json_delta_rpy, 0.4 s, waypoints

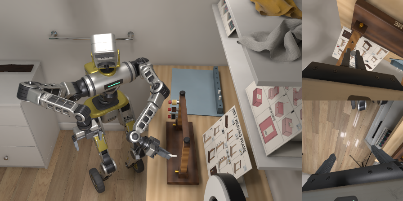R 376 -276 272, 0 0 -100, 0 100 0, 110. L 588 56 177, 57 63 -52, -81 52 -27, 15. Base. Camera 1340 -509 1437, -62 38 -68, 53 85 0

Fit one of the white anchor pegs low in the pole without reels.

{"right": {"position": {"x": -0.1, "y": 0.2, "z": 0.2}}, "left": {"position": {"x": 9.2, "y": 3.6, "z": -17.6}, "rotation": {"roll": 2.7, "pitch": -0.5, "yaw": -0.5}, "grip": 0.00}, "base": {"forward": -0.2, "left": 0.0, "turn_left": 0.0}}
